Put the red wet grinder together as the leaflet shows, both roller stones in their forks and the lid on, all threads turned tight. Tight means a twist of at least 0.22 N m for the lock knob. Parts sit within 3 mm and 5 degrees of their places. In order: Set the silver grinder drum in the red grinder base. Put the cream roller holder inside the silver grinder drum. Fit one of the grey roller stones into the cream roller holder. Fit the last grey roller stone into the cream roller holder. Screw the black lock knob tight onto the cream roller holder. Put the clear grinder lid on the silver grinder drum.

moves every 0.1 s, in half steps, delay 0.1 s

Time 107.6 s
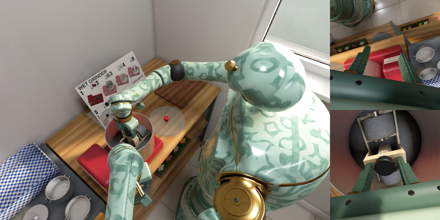C552 R457692370500600500584500446048e513638416 L475666299500600500407500464058e480634230

R500498500500384500500
R500498500500384500500
R501500501499386499500
R501498501499386499500
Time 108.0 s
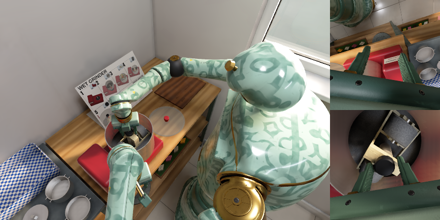C552 R457692370500600500597500526048e512632417 L475666299500600500407500464058e480634230

R500498500497386500500
R501498499497384500500
R501500499500384500500
R500500500500384500500e499488499
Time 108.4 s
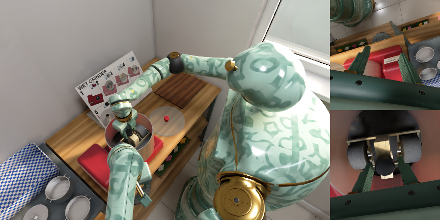C552 R458692370500600500555500583048e512628417 L475666299500600500407500464058e480634230

R500498500497386500500
R501498501497386500500
R501498501500386500500
R501498501500384500500
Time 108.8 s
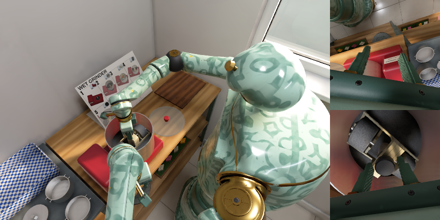C552 R458692370500600500466500594048e511625417 L475666299500600500407500464058e480634230

R501500499499384499500
R500498500499384499500
R500500500499386499500
R501498501497386500500
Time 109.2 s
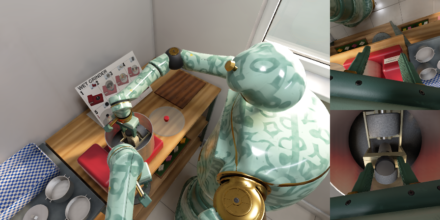C552 R458692370500600500412500547048e511621416 L475666299500600500407500464058e480634230

R501498499497386500500
R501498501500384500500
R500498500500384500500
R501500499499384499500
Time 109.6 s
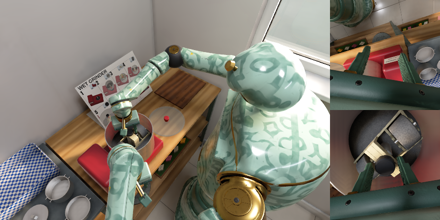C552 R457692370500600500410500457048e511618415 L475666299500600500407500464058e480634230

R501500499499386499500
R501500501499394499486
R500498500500430500500
R500498500500472500500
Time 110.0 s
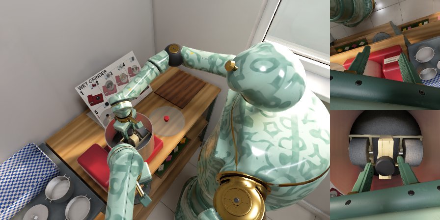C552 R458692370500600500466500406037e510616414 L475666299500600500407500464058e480634230

hold
R501498501500508500500
R501498501500548500500e503508506
R501498501501590501500
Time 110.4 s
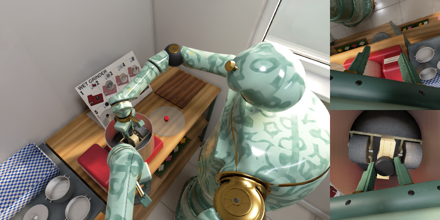C552 R458692370500600500466500406037e510616414 L475666299500600500407500464058e480634230

R501498501501612501500
R501498501501614501500
R501498501500616500500
R501498501500616500500
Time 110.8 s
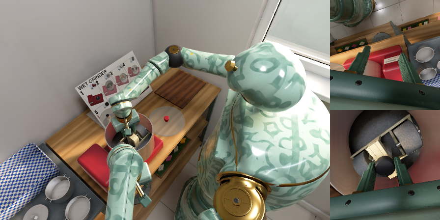C552 R457692370500600500410500457037e511618415 L475666299500600500407500464058e480634230

R501498501503616500500
R501498501503616500500e501520504
R501498501501616501500
R503498500500614500500
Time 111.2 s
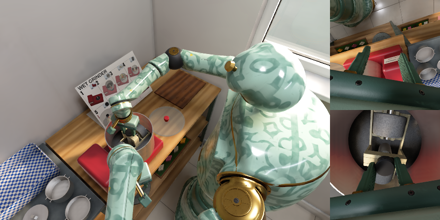C552 R457692370500600500408500539037e511621415 L475666299500600500407500464058e480634231

R503498500500614500500
R503498500501616501500
R503498500501616501500
R503498500500616500500
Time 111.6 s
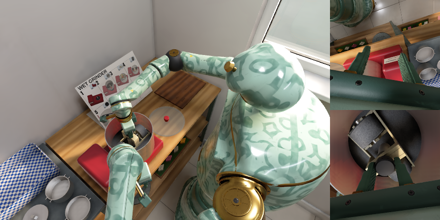C552 R457692370500600500466500594037e511624417 L475666299500600500407500464058e479634231

R503498500500616500500
R503498500501614499500
R503498500501614499500
R501498499501616501500
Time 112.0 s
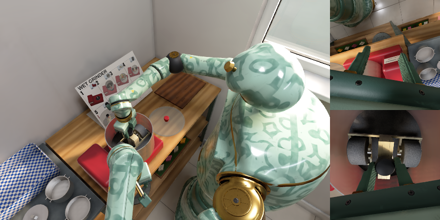C552 R457692370500600500537500593037e512627417 L475666299500600500407500464058e479634231

R501498499501616501500
R501498499500616500500
R501498499501614499500
R501498499501614499500e504526496
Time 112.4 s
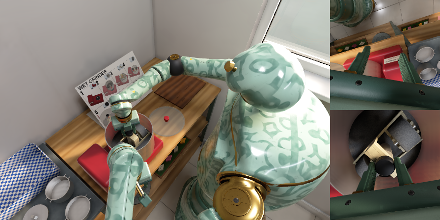C552 R457692370500600500597500525037e512631417 L475666300500600500407500464058e479634231

R501498499500616500500
R501498499500616500500
R501498499501616501500
R501498499501608501500
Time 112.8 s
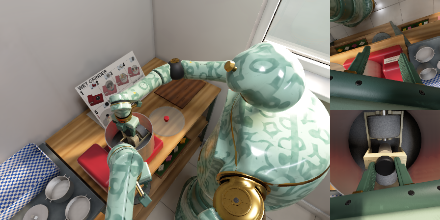C552 R457692370500600500584500445037e513636416 L475666300500600500407500464058e479634231

R501498499500568500500
R501498499500526500500
hold
hold
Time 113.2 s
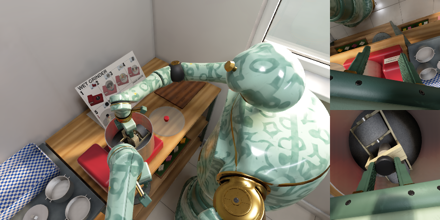C552 R457692370500600500555500416036e513639416 L475666300500600500407500464058e479634231

hold
hold
hold
R503496497
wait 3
R503496497500500500512
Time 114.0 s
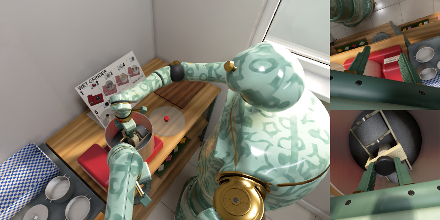C552 R457692370500600500555500416036e513639416 L475666300500600500407500464058e479634231

hold
R501498499500492500500
R500500500499454499500
R501500501499412499500
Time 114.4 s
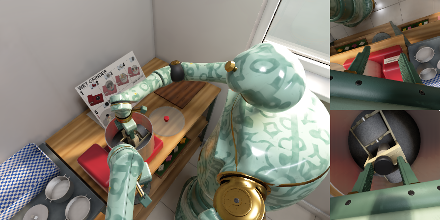C552 R458692369500600500559500420048e513638416 L475666299500600500407500464058e480634230

R501498501500390500500
R501498501499386501500
R500498500497384500500
R500500500499384499500
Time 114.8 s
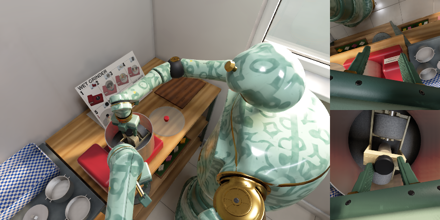C552 R458692370500600500599500485048e513634417 L475666299500600500407500464058e479634231

R500500500500386500500
R500498500500386500500
R503498500500384500500
R501498501497384500500e499486501
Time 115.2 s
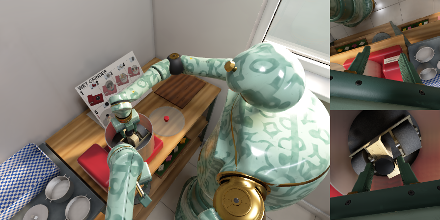C552 R458692370500600500578500563048e512629417 L475666299500600500407500464058e479634231

R501500501499386499500
R500500500500386500500
R501498499499384501500
R501498499497384500500
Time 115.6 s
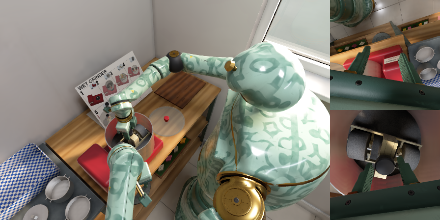C552 R458692370500600500506500600048e511626416 L475666299500600500407500464058e480634230

R501498501499386499500
R500498500499386499500
R500498500500384500500
R500500500500384500500
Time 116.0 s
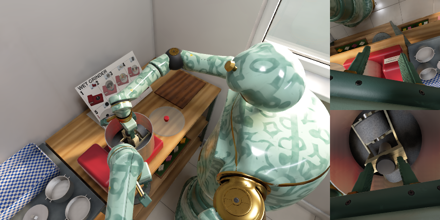C552 R458692370500600500431500572048e511622416 L475666299500600500407500464058e480634231

R501498501499386499500
R501498501497386500500
R501500501497384500500
R500500500499384499500e500494497
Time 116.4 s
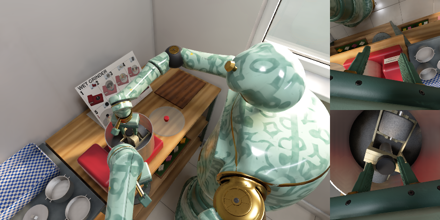C552 R458692370500600500400500508048e511619415 L475666299500600500407500464058e480634231

R501498499500386500500
R501498499500386500500
R500498500499384499500
R500500500499392499496
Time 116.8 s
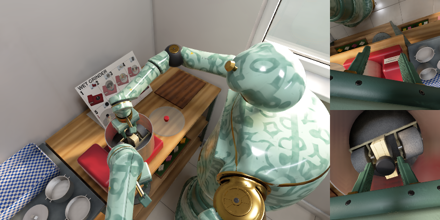C552 R458692370500600500435500424048e511617415 L475666299500600500407500464058e480634231

R500500500500430500500
R501500499500472500496
R503498500500496500496
R501498501500502500496
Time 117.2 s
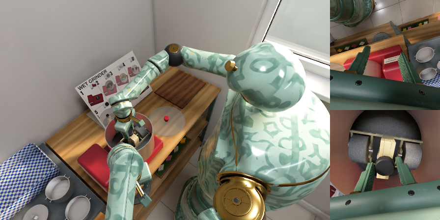C552 R458692369500600500471500404040e510616414 L475666299500600500407500464058e480634231

R501498501500502500496
R500500500500500500496
R500500500500500500496
hold
R500500500500500500496
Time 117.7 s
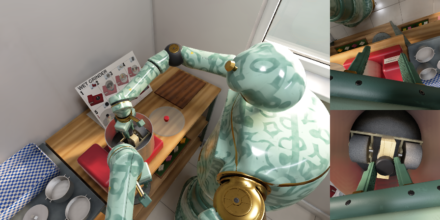C552 R458692370500600500471500404036e510616414 L475666299500600500407500464058e480634231

R500500500500508500500
R500500500500546500500
R500500500501588501500
R501500501501612501500
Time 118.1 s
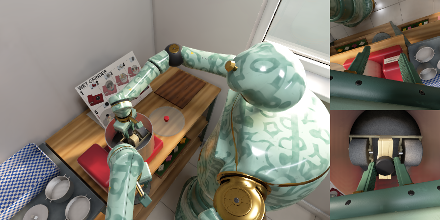C552 R458692370500600500451500413036e510616414 L475666299500600500407500464058e480634231

R501500501500616500500
R501500501500616500500e503516506
R501500501501614499500
R501500501503614500500
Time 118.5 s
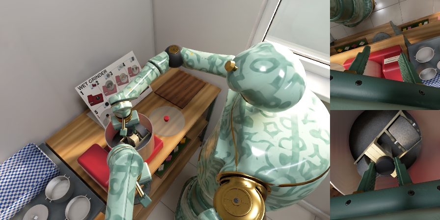C552 R457692369500600500403500477036e511618415 L475666299500600500407500464058e480634230

R503500500503616500500
R504500502501616501500
R504500502500616500500
R504500502500616500500
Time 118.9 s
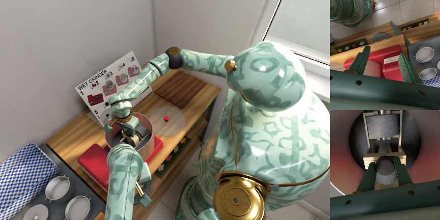C552 R457692369500600500417500556036e511620416 L475666299500600500407500464058e480634230

R504500502503616500500e503520503
R506500500503616500500
R506498500501616499500
R506498500500616500500
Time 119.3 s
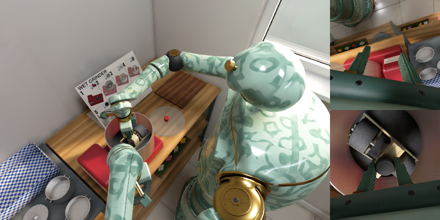C552 R457692370500600500486500599036e511624416 L475666299500600500407500464058e480634230

R504498499500614500500
R506498497501614499500
R506498497501616499500
R506498497501616499500
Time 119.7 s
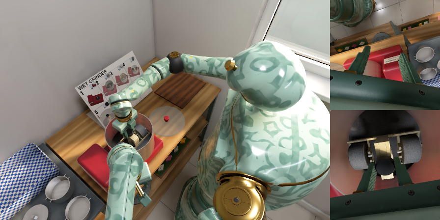C552 R457692370500600500564500577036e512627417 L475666300500600500407500464058e480634230

R504498496501616499500
R504498496501614499500
R504498496500614500500
R504498496500616500500e503530497
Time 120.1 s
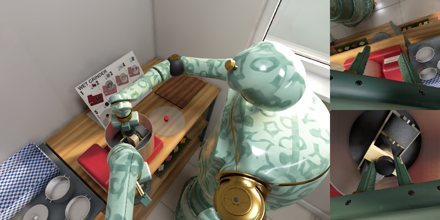C552 R457692370500600500600500505036e512631417 L475666300500600500407500464058e480634231

R503498497500618500500
R504498499501618499500
R504500499501610499506
R503500497500570500506
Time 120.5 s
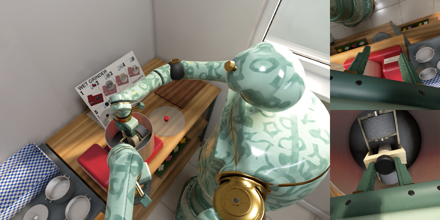C552 R457692370500600500572500430037e513636416 L475666299500600500407500464058e480634230

R503500497499528499500
R504500499499506499506
hold
hold
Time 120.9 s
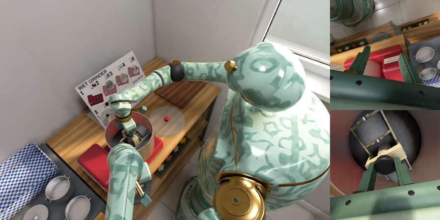C552 R457692370500600500555500417036e514638416 L475666299500600500407500464058e480634231

R503498497500502500506
hold
hold
R504498499500500500512
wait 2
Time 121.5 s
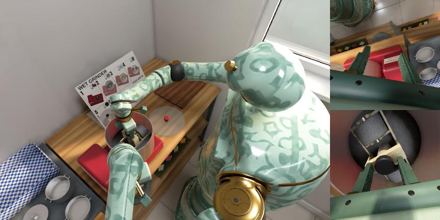C552 R458692370500600500555500417048e514638416 L475666299500600500407500464058e480634231

R500500500
hold
hold
hold
R503480500
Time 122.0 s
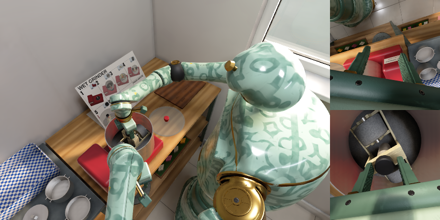C552 R458692370500600500555500417048e514638416 L475666299500600500407500464058e480634230

R506460503
R517440519
R535438539499500499503
R553454562
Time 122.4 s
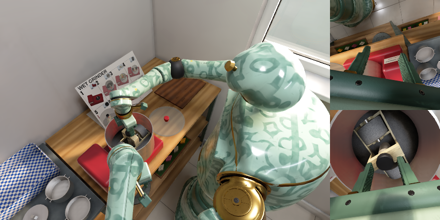C552 R459685371499600500555501417048e514634419 L475666299500600500407500464058e480634230

R567480577
R575494583
R576498585501500499503
R576500585
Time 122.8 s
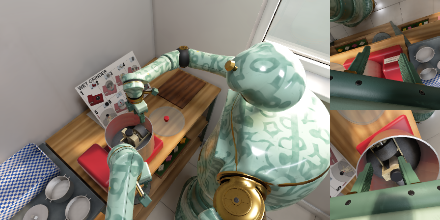C552 R471679386499600500555500417051e524632436 L475666300500600500407500464058e480634230

R575502583
R575510580
R571524579
R559554565
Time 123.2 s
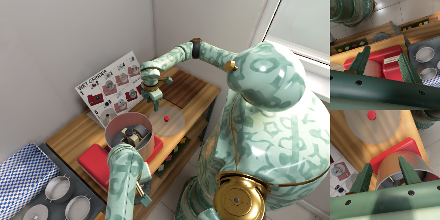C552 R487680403499600500555501417054e540632451 L475666299500600500407500464058e480634230

R547580549500500497503
R536596537
R528600531
R527598527
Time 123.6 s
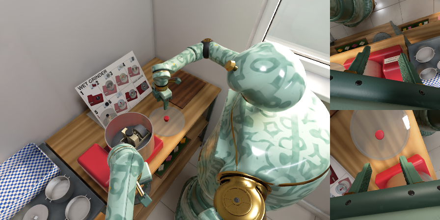C552 R496694414500600500555500417057e554639458 L475666299500600500407500464058e480634230

R524590524
R519570518
R514548512
R507524507
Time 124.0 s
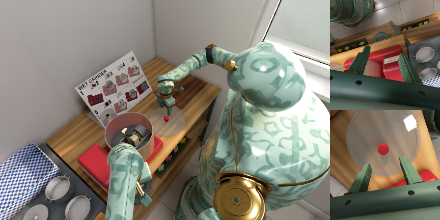C552 R501713419500600500555500417057e561646458 L475666300500600500407500464058e480634230

hold
hold
hold
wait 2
R500500500
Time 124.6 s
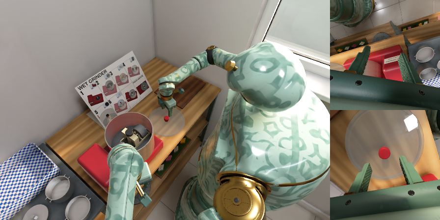C552 R502716420500600501555500417057e562647457 L475666299500600500407500464058e480634230

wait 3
R500514500
R499532501
R499552501
R499564501
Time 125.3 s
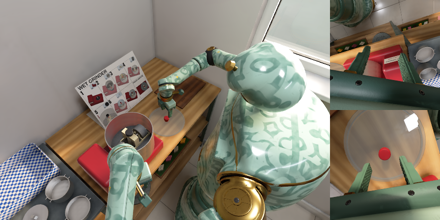C552 R501719421500600500555500417057e562649457 L475666299500600500407500464058e480634230

R500562500
R501552499
R501540499
R500532500
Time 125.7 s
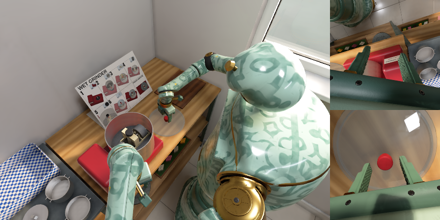C552 R501732421501600500555500417057e561655454 L475666299500600500407500464058e480634231

R500516500
hold
hold
R500500500499500501460
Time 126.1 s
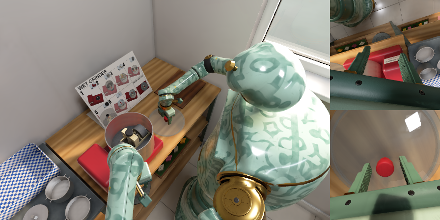C552 R501736421500600500555500417057e561657452 L475666299500600500407500464058e480634231

R500500500500500500460
R500500500500500500460
R500498500500500500490
R500498500500500500490
